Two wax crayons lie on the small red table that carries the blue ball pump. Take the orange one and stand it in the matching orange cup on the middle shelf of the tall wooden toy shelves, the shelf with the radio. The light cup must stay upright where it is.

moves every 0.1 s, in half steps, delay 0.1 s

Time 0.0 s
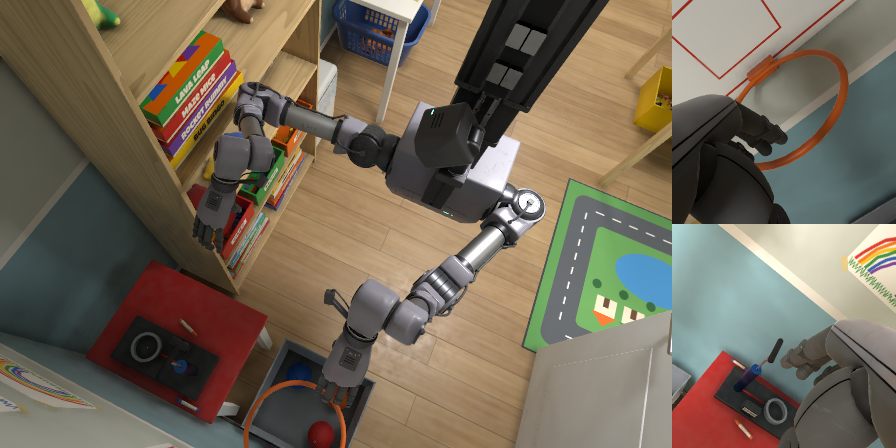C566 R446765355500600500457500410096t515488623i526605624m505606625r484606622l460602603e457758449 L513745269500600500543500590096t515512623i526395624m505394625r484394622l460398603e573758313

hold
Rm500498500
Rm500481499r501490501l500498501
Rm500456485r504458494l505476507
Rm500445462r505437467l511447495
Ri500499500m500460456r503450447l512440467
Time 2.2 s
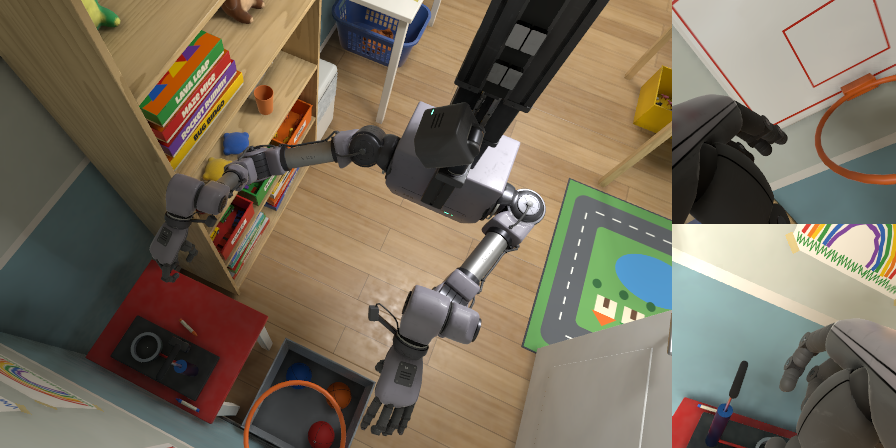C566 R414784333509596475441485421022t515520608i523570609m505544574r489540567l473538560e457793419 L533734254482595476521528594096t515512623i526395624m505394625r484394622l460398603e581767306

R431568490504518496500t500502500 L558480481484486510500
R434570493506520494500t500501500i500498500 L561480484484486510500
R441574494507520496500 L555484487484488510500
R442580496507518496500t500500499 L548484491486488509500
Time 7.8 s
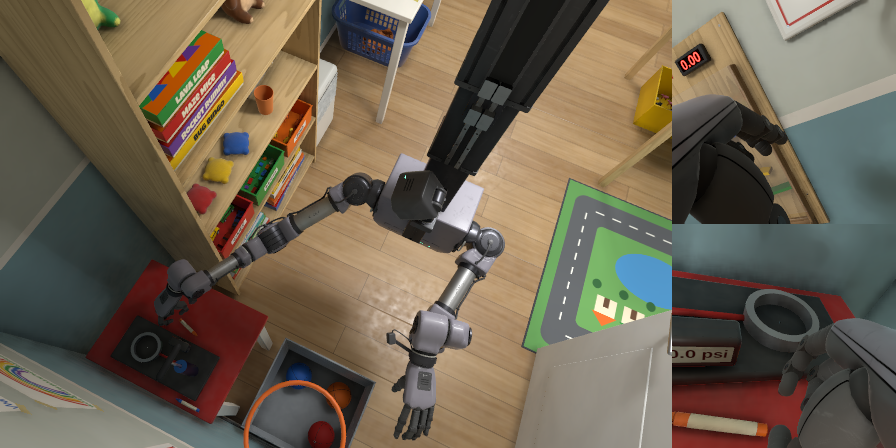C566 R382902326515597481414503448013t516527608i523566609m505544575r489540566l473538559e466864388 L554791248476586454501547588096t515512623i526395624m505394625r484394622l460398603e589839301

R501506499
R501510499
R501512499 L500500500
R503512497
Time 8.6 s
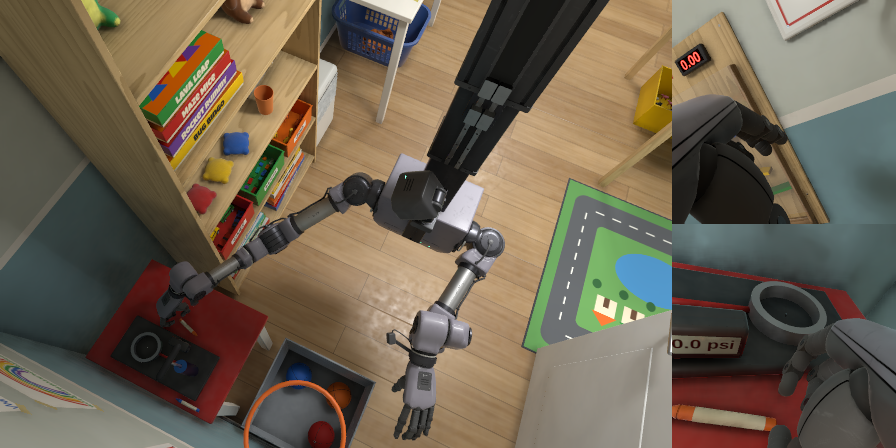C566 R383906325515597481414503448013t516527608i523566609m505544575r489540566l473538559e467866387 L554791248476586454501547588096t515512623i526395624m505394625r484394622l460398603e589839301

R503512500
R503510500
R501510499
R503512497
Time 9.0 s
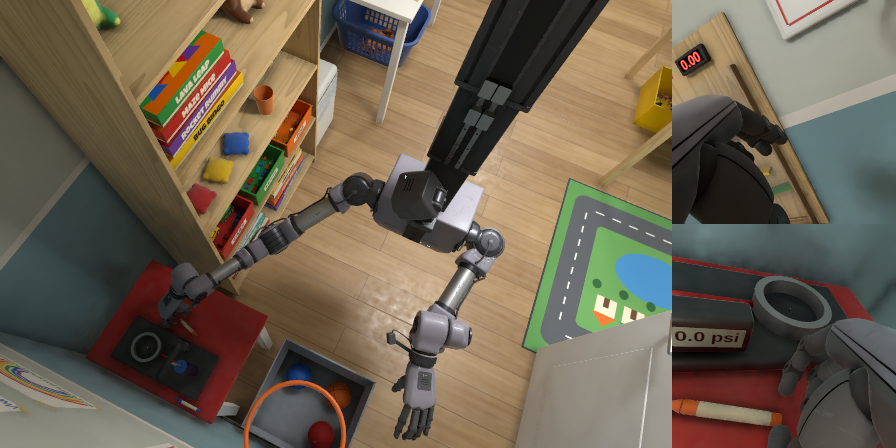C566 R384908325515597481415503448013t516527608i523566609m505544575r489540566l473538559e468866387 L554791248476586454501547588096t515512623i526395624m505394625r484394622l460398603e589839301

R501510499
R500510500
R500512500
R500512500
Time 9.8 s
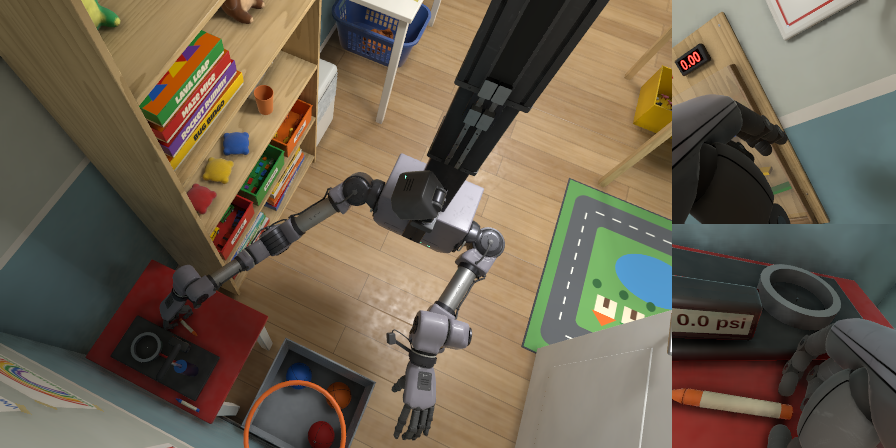C566 R384912325515597481415503448013t516527608i523566609m505544575r489540566l473538559e468867387 L554791248476586454501547588096t515512623i526395624m505394625r484394622l460398603e589839301

R501500501
Ri500501501
hold
R500500500
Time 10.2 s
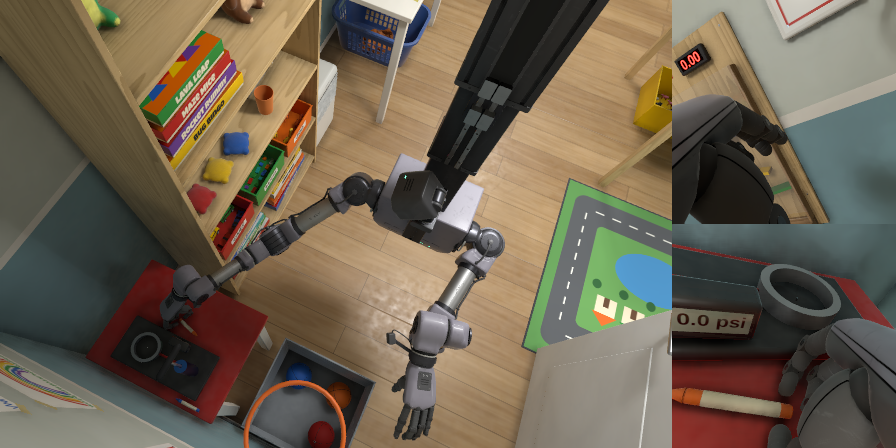C566 R384912325515597481414503448013t516527608i523566610m505544575r489540566l473538559e468867387 L554791248476586454501547588096t515512623i526395624m505394625r484394622l460398603e589839301

Rt500500501
hold
Rt500502500i500498500
Rt500504500i500495500
R500502500t500504500
Ri500495500
Rt500502500i500495500
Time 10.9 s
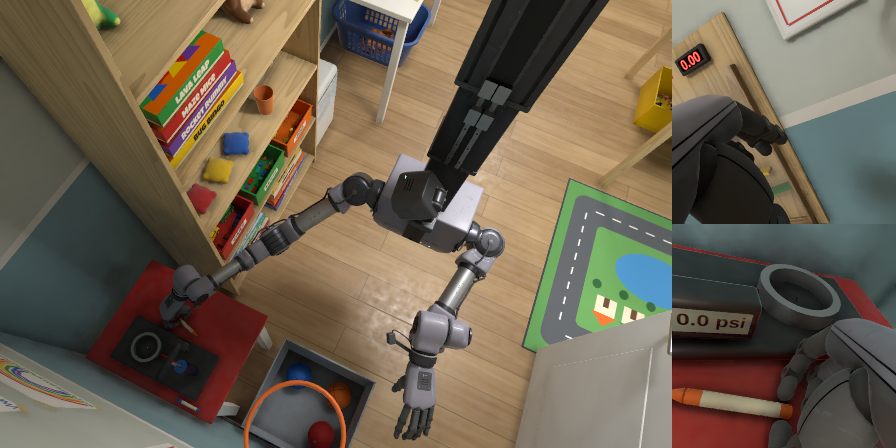C566 R384912325515597481414503448007t516531608i522561609m505544575r489540566l473538559e468867387 L554791248476586454501547588096t515512623i526395624m505394625r484394622l460398603e589839301

Rt500502500i500495500
Rt500502500i500495500
R500504500t499503500i499495500
Rt499499500i500499500
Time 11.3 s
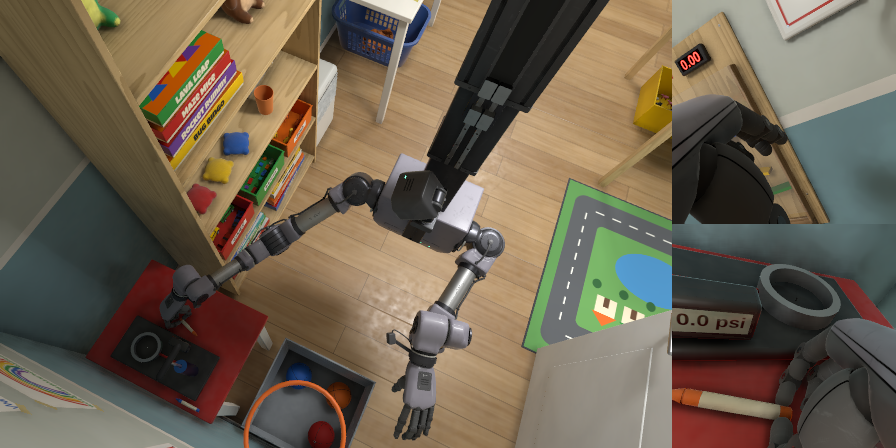C566 R384912325515597481414503448002t516533608i522555610m505544575r489540566l473538559e468867387 L554791248476586454501547588096t515512623i526395624m505394625r484394622l460398603e589839301

Rt500501499i500498498m500500498
R503502500t501503499i500497498m500500497r500500497l500500497
Rm500500497
R501502501t501504499m500500497r500500497
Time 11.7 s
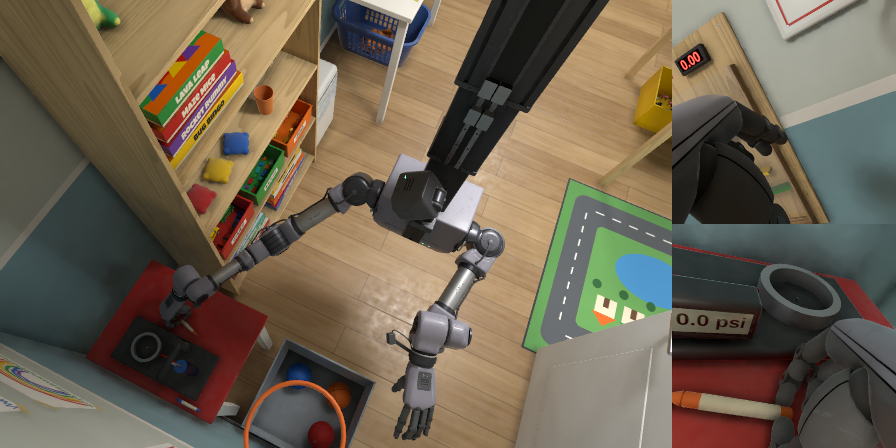C566 R384912325515597481414503448001t516533607i522555609m505544572r489540563l473538557e468867387 L554791248476586454501547588096t515512623i526395624m505394625r484394622l460398603e589839301

R500502500t500504499i499496498m500500497r500500497l500500498
Rm500500497l500500498
Rm500500497r500500497l500500498
Rm500500497l500501498
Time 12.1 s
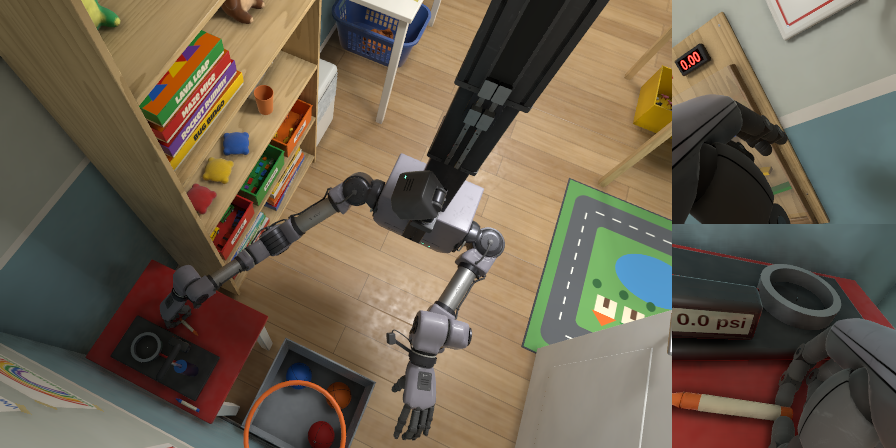C566 R384912325515597481414503448000t516534607i522554609m505544569r489540561l473538555e468867387 L554791248476586454501547588096t515512623i526395624m505394625r484394622l460398603e589839301

R500500500
R501494501m500500497r500501499
R500484503i500497499m500501498l500501499
R497474503t501502500i500498500m500501500r500502499
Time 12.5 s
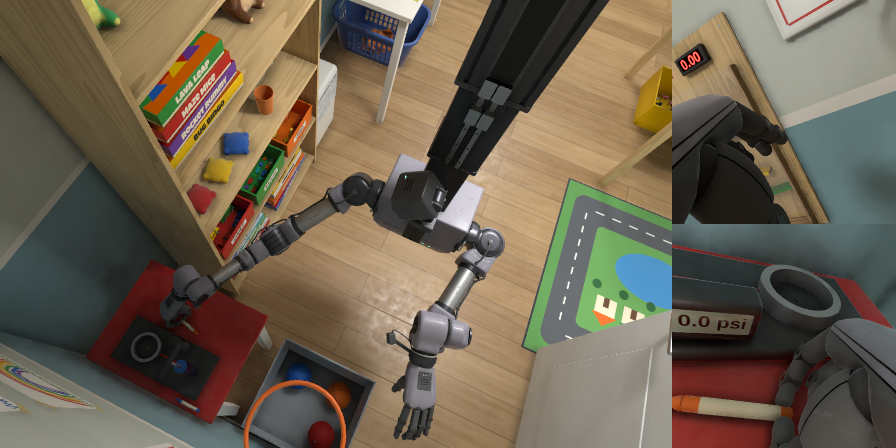C566 R384911325515597481414503448000t515534608i522554609m505544565r488541559l473539553e468867387 L554791248476586454501547588096t515512623i526395624m505394625r484394622l460398603e589839301

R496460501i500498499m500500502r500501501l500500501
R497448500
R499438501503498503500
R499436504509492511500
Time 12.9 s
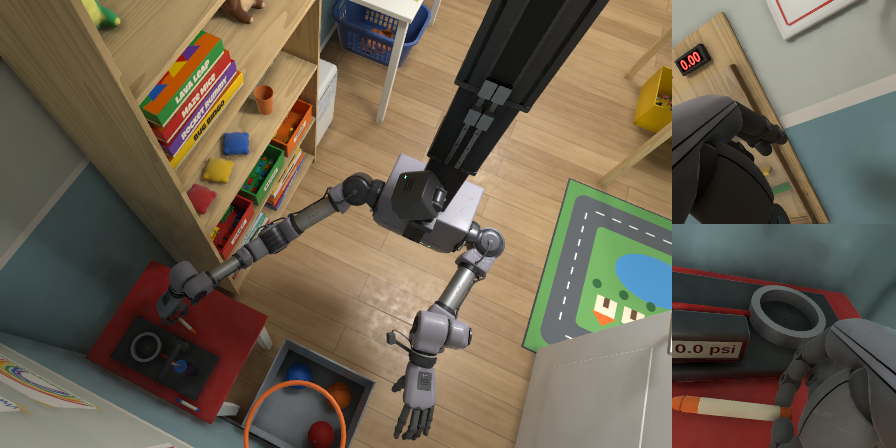C566 R383900325514597482415503448001t515533608i522554610m505544567r488542559l473539554e467865388 L554791248476586454501547588096t515512623i526395624m505394625r484394622l460398603e589839301

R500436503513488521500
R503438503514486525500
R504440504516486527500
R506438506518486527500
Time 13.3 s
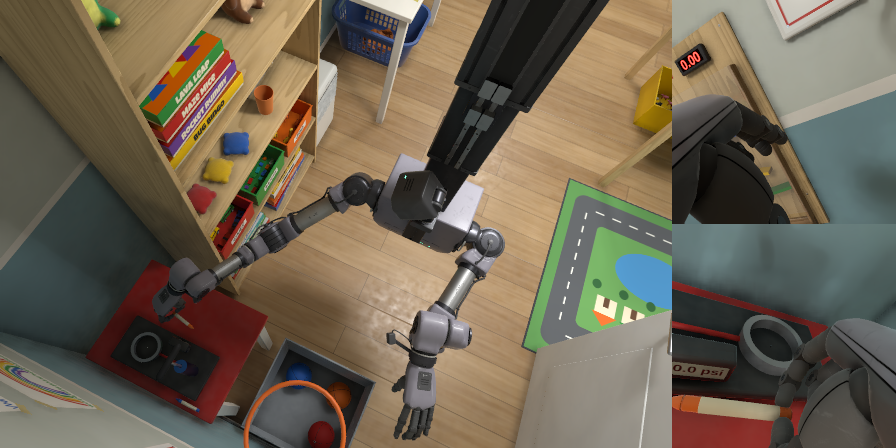C566 R383888326500600491420495441001t515533608i522554609m505544567r488542559l473539554e467866389 L554791248476586454501547588096t515512623i526395624m505394625r484394622l460398603e589839301

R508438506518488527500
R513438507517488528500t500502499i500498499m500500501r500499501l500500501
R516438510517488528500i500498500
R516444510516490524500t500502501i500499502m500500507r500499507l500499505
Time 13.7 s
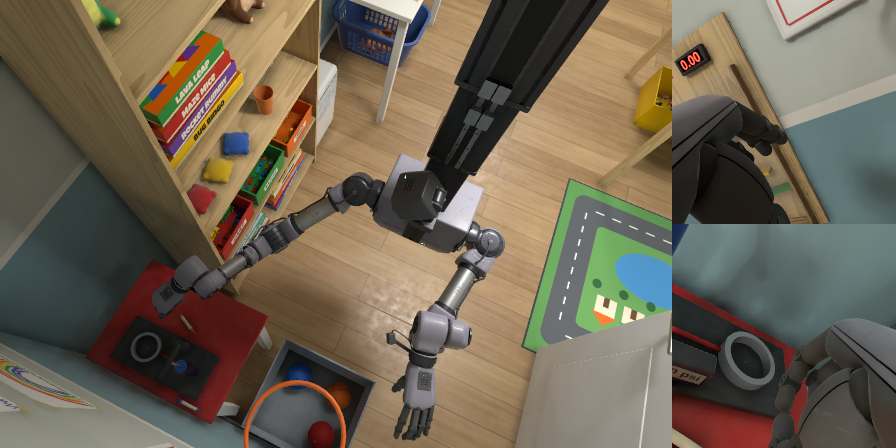C566 R385873329477597504429486431000t516536607i521551608m505544568r488541560l473539555e468868389 L554791248476586454501547588096t515512623i526395624m505394625r484394622l460398603e589839301

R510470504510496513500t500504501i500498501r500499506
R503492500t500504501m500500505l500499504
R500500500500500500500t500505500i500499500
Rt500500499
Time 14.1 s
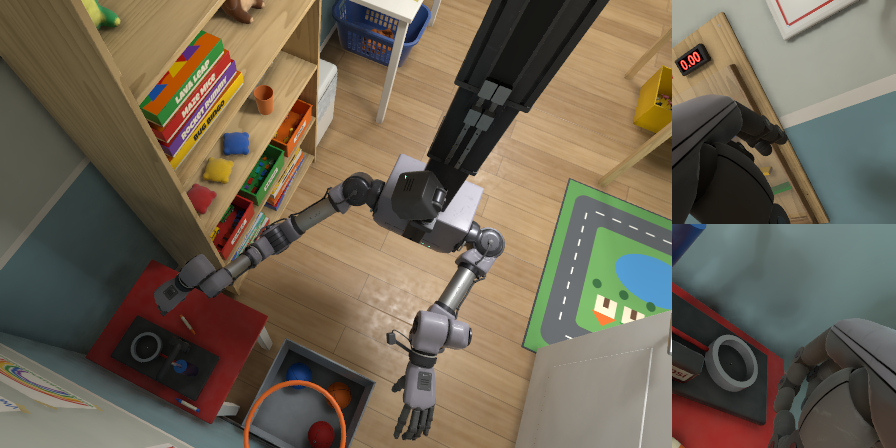C566 R386869330471595508431485429000t516539609i521551610m505544574r489540566l473538559e468868388 L554791248476586454501547588096t515512623i526395624m505394625r484394622l460398603e589839301

Rt500502498i500497498m500500499r500500499l500500499
R499506499497502497500t500501498i500498498
R496518499494504492500t500496500i501505500
R492532500490508484500t500489502i501513501m500500501r500500501l500500501
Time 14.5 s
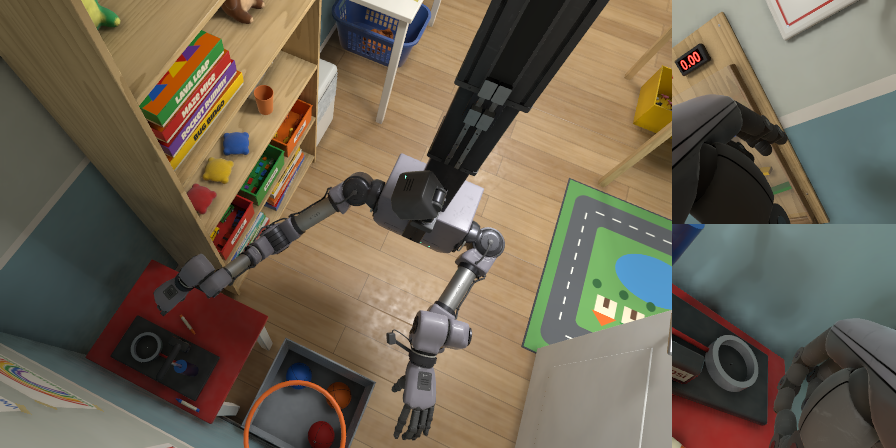C566 R386870329472596507430485430000t515539608i521550609m505544573r489540565l473538559e468868389 L554791248476586454501547588096t515512623i526395624m505394625r484394622l460398603e589839301

R489544500484510479500t500488501i501515501
R487552501480512475500
R489552503480512475500
R490550501482514476500
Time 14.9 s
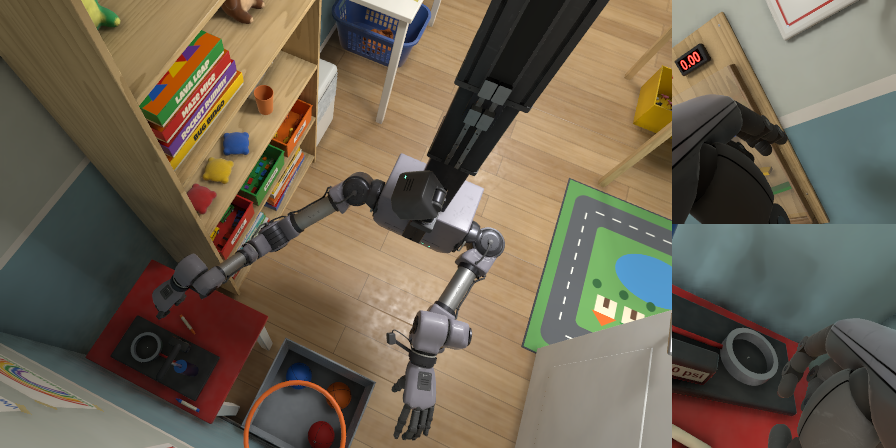C566 R384880329489599497423489438012t515527609i523565610m505544574r489540566l473538560e467868391 L554791248476586454501547588096t515512623i526395624m505394625r484394622l460398603e589839301

R492552500483514475500
R493554501482514473500
R492552503480514475500
R494552506482514476500
